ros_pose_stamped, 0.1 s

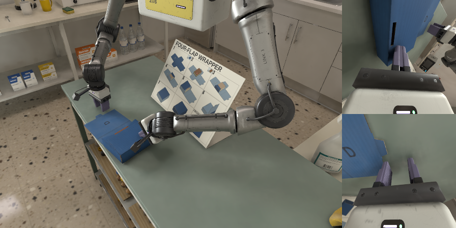R 270 -250 24, -1 0 -100, -6 -100 0, 40. L 307 55 62, -9 -71 -70, -9 -69 71, 0. Base. Camera 774 564 719, -60 -48 -64, -62 78 -1
right_pose: {position: {x: 0.2703, y: -0.2502, z: 0.0240}, orientation: {x: -1.000, y: 0.028, z: 0.004, w: 0.000}}
right_gripper: {position: 0.0400}
left_pose: {position: {x: 0.3073, y: 0.0553, z: 0.0617}, orientation: {x: 0.920, y: -0.061, z: -0.025, w: 0.386}}
left_gripper: {position: 0.0000}
base: {forward: 0.0000, left: 0.0000, turn_left: 0.000}

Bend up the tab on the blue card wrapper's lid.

right_pose: {position: {x: 0.2701, y: -0.2503, z: 0.0242}, orientation: {x: -1.000, y: 0.027, z: 0.003, w: 0.000}}
left_pose: {position: {x: 0.3066, y: 0.0560, z: 0.0575}, orientation: {x: 0.922, y: -0.061, z: -0.025, w: 0.382}}
base: {forward: -0.0002, left: 0.0001, turn_left: 0.000}
